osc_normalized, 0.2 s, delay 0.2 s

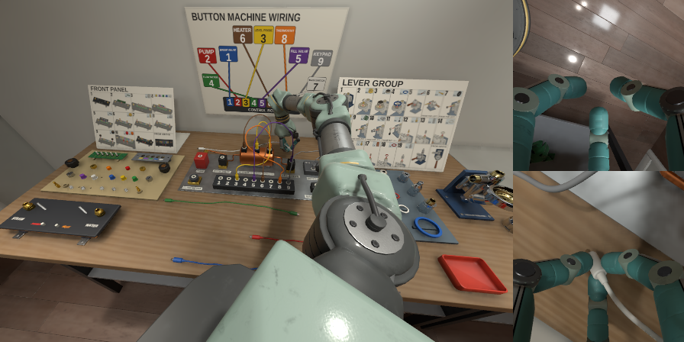R 384 -731 41, -21 -19 -96, 83 49 -28, 9, tips 0 -14 145, 10 5 144, -11 5 144. L 330 311 150, 0 29 -96, 1 96 29, 25, tips 0 20 147, 18 -10 146, -18 -10 146. Base. Head -53 42. Camera 75 -68 548, 44 -59 -68, -80 -61 0

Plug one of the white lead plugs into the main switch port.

[0.009, 0.014, 0.280, -0.043, -0.015, 0.030, 1.00, 0.000, 0.000, 0.000, 0.000, 0.000, 0.000, 0.000, 0.000, 0.000, 0.000, 0.000, 0.000, 0.000, 0.000, 0.000, 0.66, 0.000, 0.000, 0.000, 0.000, 0.000, 0.000, 0.000, 0.000, 0.000, 0.000, 0.000, 0.000, 0.000, 0.000]
